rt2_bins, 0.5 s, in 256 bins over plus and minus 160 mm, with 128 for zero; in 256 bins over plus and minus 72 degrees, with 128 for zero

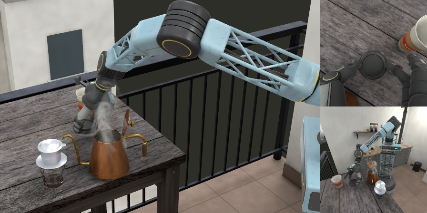R 907 -250 1076, 41 -12 -90, -28 -96 0, 70, tips 0 -49 176, 30 99 175, 0 44 178, -30 100 174. Camera 317 1315 2062, 18 -86 -49, -98 -21 2

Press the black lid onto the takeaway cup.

0 131 90 190 128 128 128 162 128 128 128 128 124 129 128 128 128 128 125 130
